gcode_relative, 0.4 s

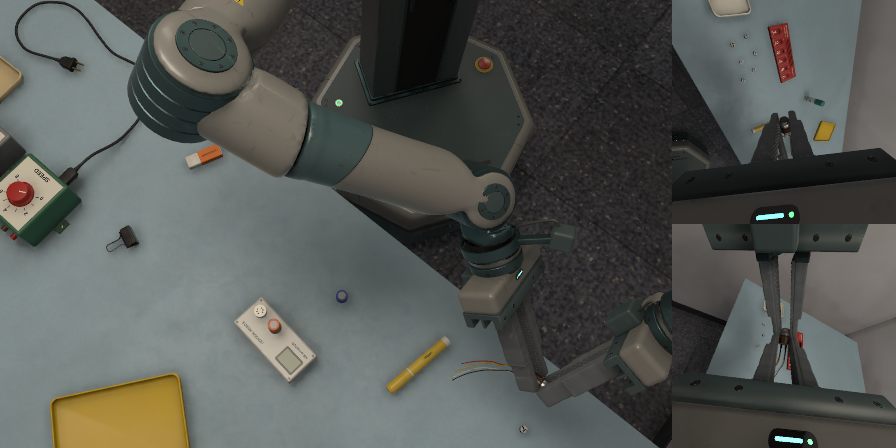R 739 -182 212, 77 13 -63, 50 -73 46, 19. L 764 -163 214, 14 -61 -78, 42 -68 60, 17. Camera 772 -440 1122, -31 8 -95, 28 96 -1

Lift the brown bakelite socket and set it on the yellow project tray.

T1 G91 G1 X0.0 Y0.0 Z0.0 A0.0 B0.0 C0.0 S0.0
T2 G91 G1 X-2.1 Y-2.1 Z-0.5 A0.0 B0.2 C0.2 S40.2
